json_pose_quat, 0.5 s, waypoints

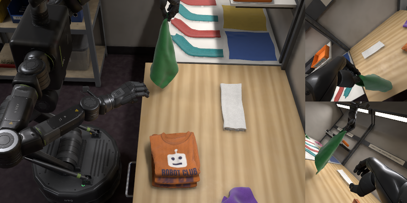R 418 -215 1021, 58 40 -71, 59 40 71, 34, tips 15 22 124, 21 71 125, 4 71 125, -13 72 122, -27 74 109. L 522 67 1193, -9 0 -100, -100 0 9, 0, tips 13 -39 125, 21 -53 126, 2 -53 127, -13 -47 122, -28 -49 109. Base. Camera 511 -1157 2009, -3 68 -74, 100 4 0
{"right": {"position": [0.418, -0.215, 1.021], "rotation": [0.176, 0.431, 0.818, 0.339], "gripper": 0.034, "thumb": [0.015, 0.022, 0.124], "index": [0.021, 0.071, 0.125], "middle": [0.004, 0.071, 0.125], "ring": [-0.013, 0.072, 0.122], "little": [-0.027, 0.074, 0.109]}, "left": {"position": [0.522, 0.067, 1.193], "rotation": [0.030, 0.705, -0.708, -0.030], "gripper": 0.000, "thumb": [0.013, -0.039, 0.125], "index": [0.021, -0.053, 0.126], "middle": [0.002, -0.053, 0.127], "ring": [-0.013, -0.047, 0.122], "little": [-0.028, -0.049, 0.109]}, "base": [0.000, 0.000, 0.000]}

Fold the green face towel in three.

{"right": {"middle": [0.004, 0.072, 0.125]}, "left": {"position": [0.529, 0.057, 1.192], "rotation": [-0.038, 0.719, -0.691, -0.055], "thumb": [0.022, -0.086, 0.096], "index": [0.018, -0.024, 0.111], "middle": [0.005, -0.037, 0.118]}}
